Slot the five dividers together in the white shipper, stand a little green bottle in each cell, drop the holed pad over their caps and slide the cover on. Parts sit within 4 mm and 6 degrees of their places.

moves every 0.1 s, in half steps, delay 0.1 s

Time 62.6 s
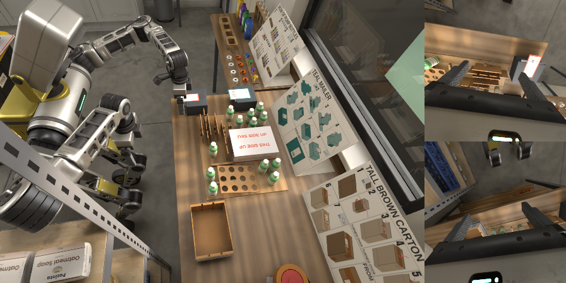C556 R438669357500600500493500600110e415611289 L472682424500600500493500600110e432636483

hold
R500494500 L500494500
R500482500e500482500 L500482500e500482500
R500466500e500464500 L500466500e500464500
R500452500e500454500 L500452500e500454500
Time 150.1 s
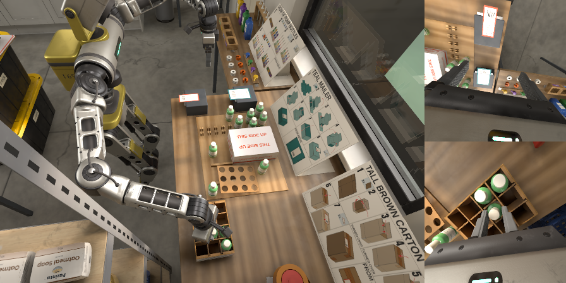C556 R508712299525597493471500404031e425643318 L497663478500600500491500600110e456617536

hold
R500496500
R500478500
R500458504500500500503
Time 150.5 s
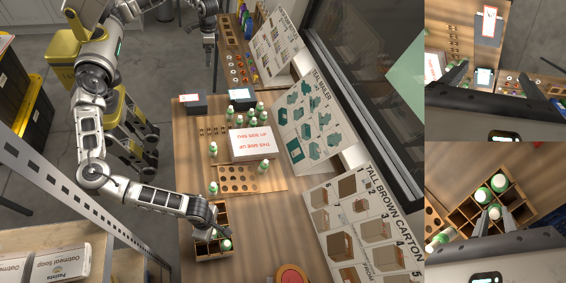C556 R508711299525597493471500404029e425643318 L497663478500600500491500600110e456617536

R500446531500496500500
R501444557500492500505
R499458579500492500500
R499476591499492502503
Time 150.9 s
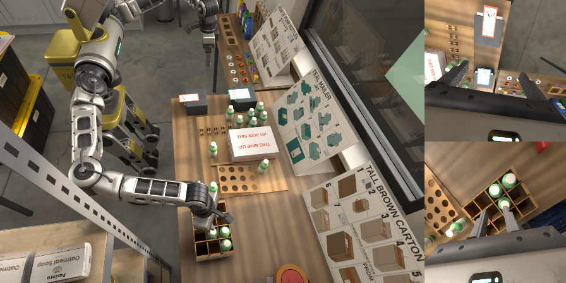C556 R508700307525597493475500403034e423640317 L497663478500600500491500600110e456617536

R499488598500490500500
R501492599500490500500
R499496598500492500500
R500500593502492501503
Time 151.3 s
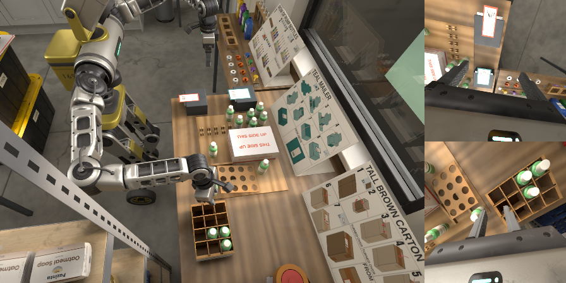C556 R508697329526597494481499402037e423639317 L497663478500600500491500600110e456617536

R500508570502492501500
R500514547
R499514525500498500500
R499508509500498500500
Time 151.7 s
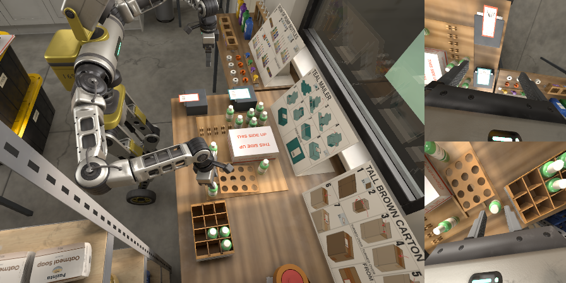C556 R508699342525597496486499401040e426642319 L497663477500600500491500600110e456617536

R500504500
hold
hold
hold
R500518500
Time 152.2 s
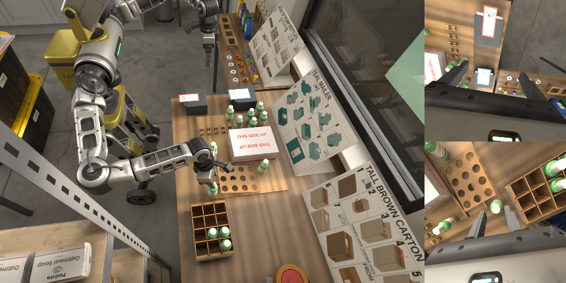C556 R508700343526597496486499401040e426643319 L497663477500600500491500600110e456617536

R501536498503500499500
R501542498
R501538498500500500500
R500530500
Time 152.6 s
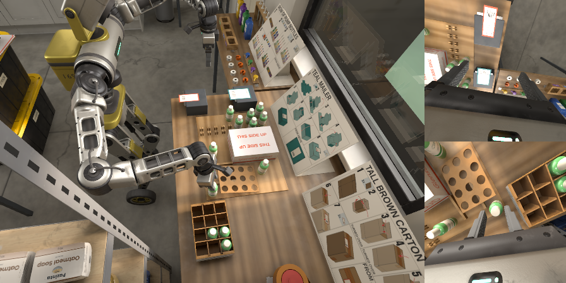C556 R508706342526597497486501401040e427644319 L497663477500600500491500600110e456617536

R500520500
R500512500
hold
hold
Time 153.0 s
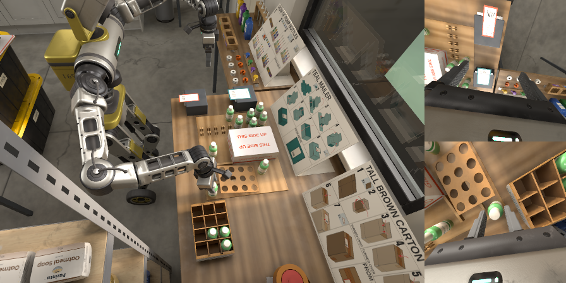C556 R508711342526597497486500401040e427645319 L497663478500600500491500600110e456617536

R499500502500500500475
hold
R500500500
hold
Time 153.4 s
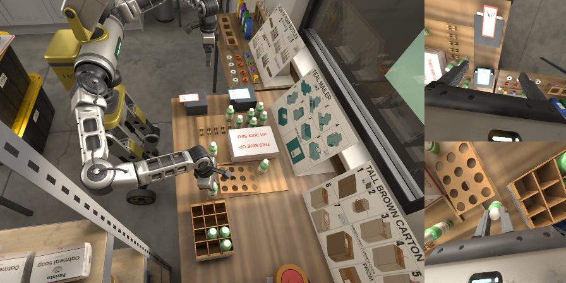C556 R508711343526597497486500401021e427645319 L497663478500600500491500600110e456617536

R501494498
R500466500500500500493
R502434497500500500504
R508424475
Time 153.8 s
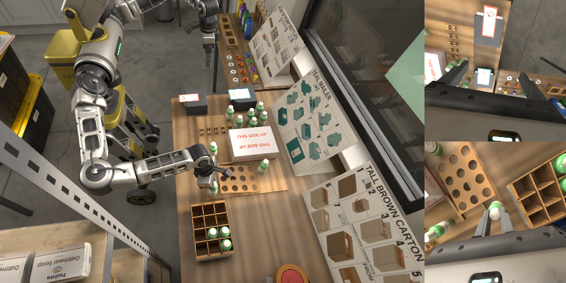C556 R508706343526597497486500401021e427645319 L497663477500600500491500600110e456617536

R514432450
R521448426
R526466415
R528478412
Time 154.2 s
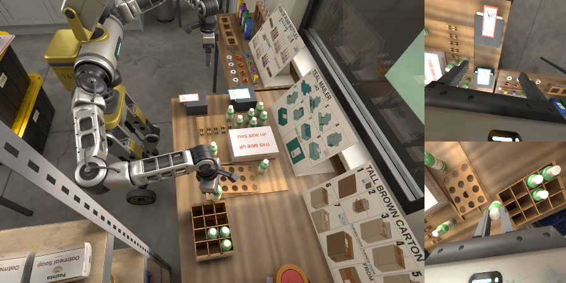C556 R511693330525597497486501401021e426641318 L497663477500600500491500600110e456617536

R526484415
R518496431
R515504453
R508506475
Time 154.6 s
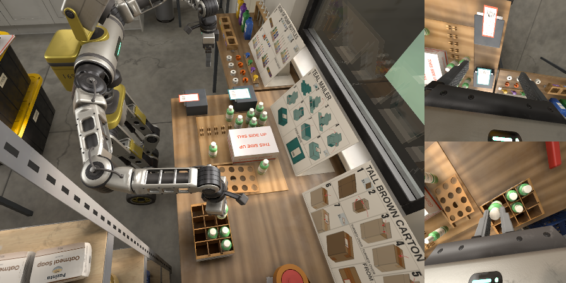C556 R516690314525597497486501401021e430642320 L497663477500600500491500600110e456617536

R502504492
hold
R500500500
hold
hold
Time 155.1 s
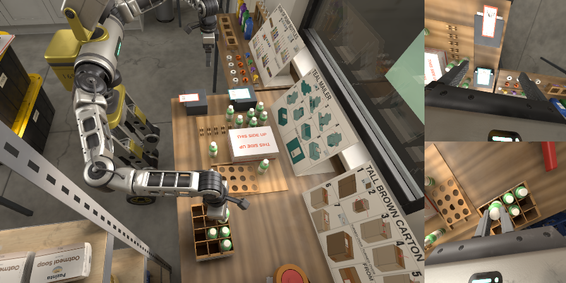C556 R517691312525597497486500401021e431643320 L497663478500600500491500600110e456617536

R500500500
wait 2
R500506500
R500514500
R500522500
R500528500
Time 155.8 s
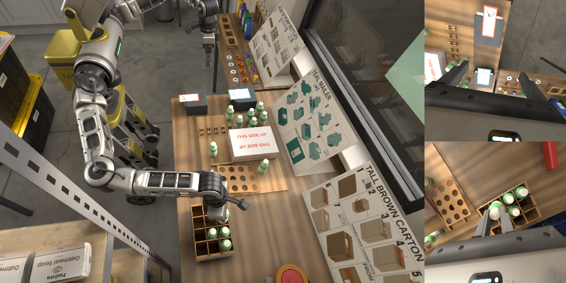C556 R517693312525597497486500401021e431643320 L497663478500600500491500600110e456617536

R500538500
R497550501
R500554500e499506502
R500552500
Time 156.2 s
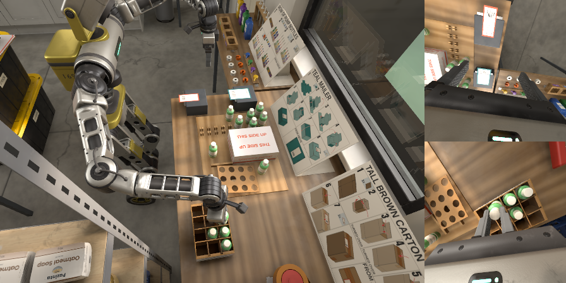C556 R517701312525597497486500401021e431645321 L497663478500600500491500600110e456617536

R500542500
R499536502
R500518500
hold
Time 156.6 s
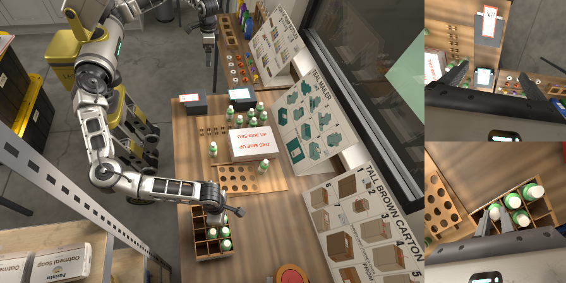C556 R517711312525597497486500401021e432647321 L497663478500600500491500600110e456617536

R500500500
hold
R500500500498500499510
R500500500498500499508
R498496499
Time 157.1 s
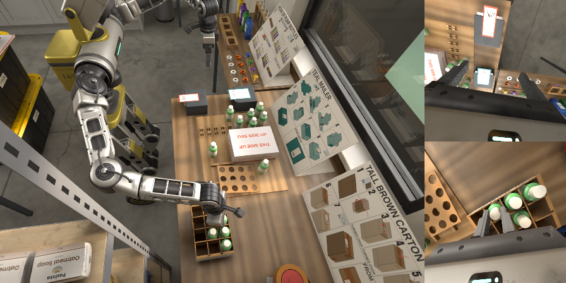C556 R517712312526597496486500401031e432647321 L497663478500600500491500600110e456617536

R499478497
R500458504
R498446531500498500500
R494446560500496500503
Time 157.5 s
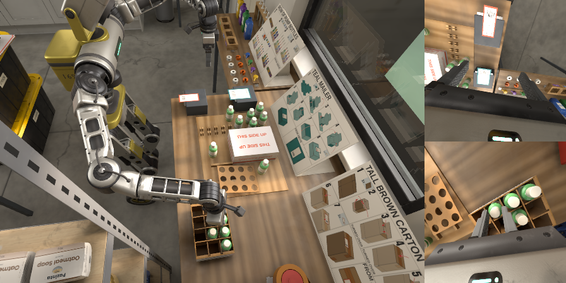C556 R517707312526596496486500401029e431646321 L497663477500600500491500600110e456617536

R491462581500496500500
R488480593502496501503
R488492598502494501500
R488496600500494500500
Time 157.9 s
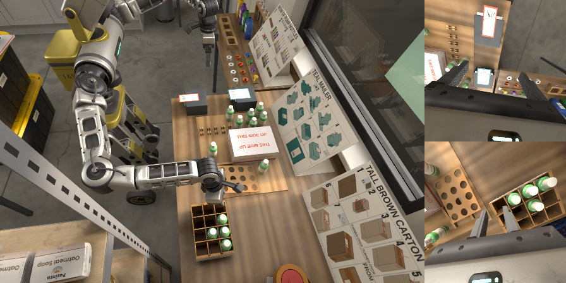C556 R515699328526596497489500401033e429643320 L497663478500600500491500600110e456617536

R488498600500494500500
R488496600502494501503
R487496599502496501500
R488496600500496500500
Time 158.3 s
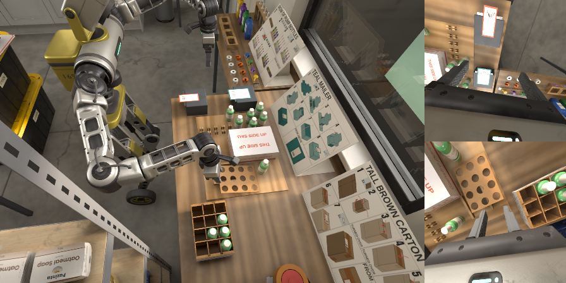C556 R512698350526597498494500400036e432645321 L497663478500600500491500600110e456617536

R488496600500494500500
R487496599500494500503
R488500598500496500500e546516532
R490504594500496500500e547516535
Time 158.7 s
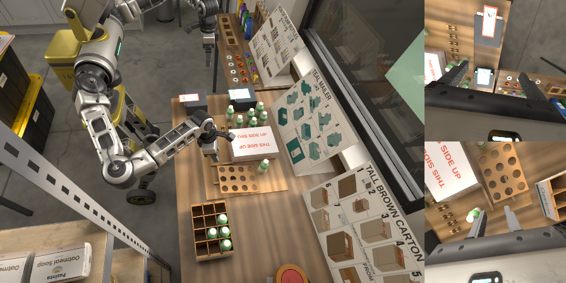C556 R509697372526596499497499400039e440650326 L497663478500600500491500600110e456617536

R491510574500496500500
R493514550502496501500
R497514524
R499510509
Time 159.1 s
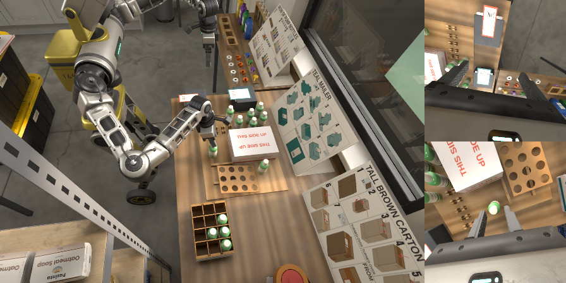C556 R508698388526596499500500400039e448653333 L497663478500600500491500600110e456617536

hold
hold
hold
R500518500
